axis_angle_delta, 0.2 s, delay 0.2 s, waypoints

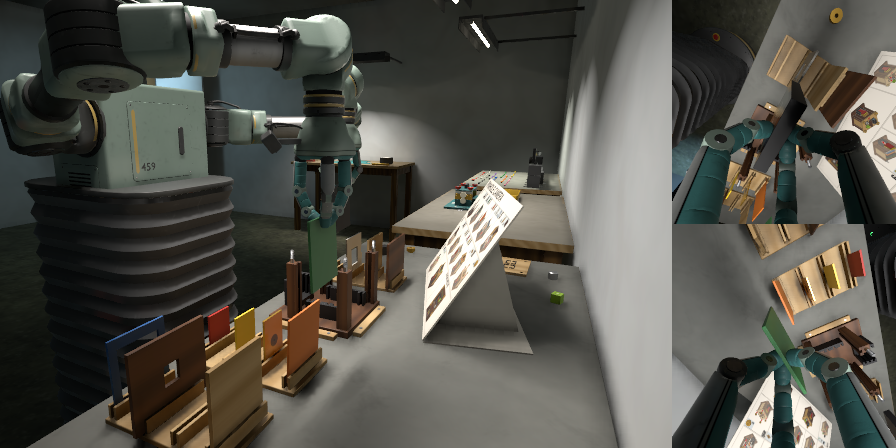R 560 -112 255, 1 0 -100, -57 82 0, 0, tips 0 -7 146, 9 5 147, -6 1 145. L 416 251 250, 0 0 -100, 50 87 0, 10, tips 0 12 144, 18 -10 146, -7 0 143. Base. Camera 855 -673 387, -43 88 -22, 90 44 1

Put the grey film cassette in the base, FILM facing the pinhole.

right position: 0.0 0.0 0.0; rotation: -0.62 0.18 0.77 0.5; gripper: 2.0; thumb: 0.0 2.0 -1.3; index: -2.7 -1.6 -2.2; middle: 2.4 -1.1 -1.8
left position: 6.2 -10.3 3.0; rotation: 0.19 0.27 -0.94 0.6; gripper: 0.1; thumb: 0.0 -0.7 -0.3; index: -1.7 1.3 -1.0; middle: 1.2 -0.2 -0.5
base: -0.1 0.0 0.0
